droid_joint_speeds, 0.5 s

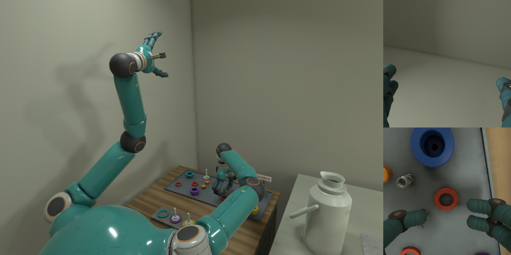R joints 120 53 -69 66 -90 96 63, 658 -177 45, -1 0 -100, -92 39 1, 46, tips 0 -32 129, 12 31 131, -12 31 131. L joints 164 5 1 73 156 109 -162, 461 9 731, 100 2 8, 8 -12 -99, 126, tips 0 75 145, 12 -74 147, -12 -74 147. Torso joints 248. Base. Camera -339 -443 756, 87 37 -33, 38 -92 -5

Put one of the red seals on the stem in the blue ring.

[-0.08, -0.01, -0.02, 0.01, -0.03, -0.08, 0.00, 0.64, 0.000, 0.000, 0.000, 0.000, 0.000, 0.000, 0.000, 0.000, 0.000, 0.00, 0.00, 0.00, 0.00, 0.00, 0.00, 0.00, 0.00, 0.000, 0.000, 0.000, 0.000, 0.000, 0.000, 0.000, 0.000, 0.000, 0.000, 0.000, 0.000, 0.000]
